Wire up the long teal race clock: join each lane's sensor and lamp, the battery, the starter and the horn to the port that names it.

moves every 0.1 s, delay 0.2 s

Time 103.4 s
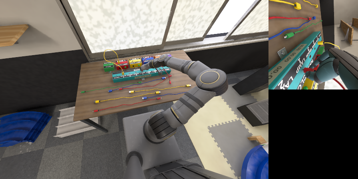C558 R517640388485582555402496480002t513529604i513549606m506538553e575571302

R502515501
R503515501
hold
R502510502t505528486
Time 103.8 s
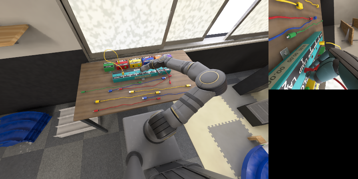C558 R517642388485582556402496479001t512530604i513549606m506538553e575573303

hold
hold
hold
R501504502t503515495i503483494
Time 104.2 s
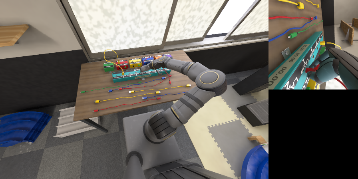C558 R517643388485582556402496480000t510531603i513550606m506538553e576573303

R500500502t501500500i500500501
Rt501499500i500501500
R499500502500500500500t501498500i500501499
R500500502t501498500i500501499
